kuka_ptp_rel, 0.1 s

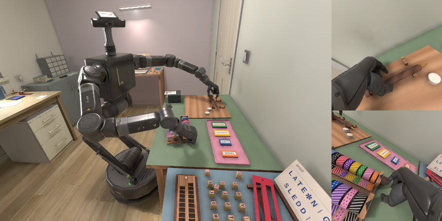R joints 55 46 -55 86 74 -54 8, 559 -206 42, -11 24 -97, 91 42 0, 18, tips 15 24 124, 15 70 126, 7 43 74, -10 40 66, -21 39 59. L joints 85 53 -97 74 72 -38 51, 637 353 64, 6 -25 -97, -96 -26 1, 20, tips 15 -22 124, 15 -72 126, 6 -43 74, -10 -40 66, -22 -39 59. Torso joints 263. Base. Camera 699 -814 547, -34 82 -46, 93 35 -6

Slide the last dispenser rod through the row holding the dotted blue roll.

R: GRIP(18.4)
L: PTP_REL {A1 -0.70, A2 -0.14, A3 -0.04, A4 -0.13, A5 -0.57, A6 0.64, A7 0.46}
L: GRIP(19.8)
